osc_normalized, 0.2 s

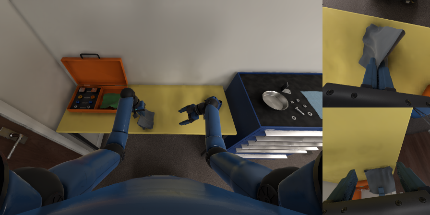R 534 -137 83, 2 68 -73, -100 3 0, 86. L 553 126 96, 0 -25 -97, 0 97 -25, 7. Base. Head 0 57. Camera 100 0 887, 54 0 -84, 0 -100 0

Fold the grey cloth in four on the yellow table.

[0.000, 0.000, 0.000, 0.000, 0.000, 0.000, -0.83, -0.006, 0.066, -0.073, -0.127, 0.000, 0.000, 0.84, 0.000, 0.000, 0.000, 0.000, 0.000]
